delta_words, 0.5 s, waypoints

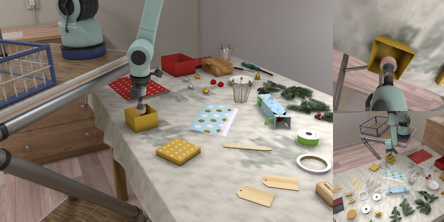R -111 468 1050, -8 99 7, 88 10 -46, 0. Camera 1290, -2 42 91, 100 4 0

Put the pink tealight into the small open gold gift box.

R left 2 down 43 away 2 tipnear 4 tipright 4
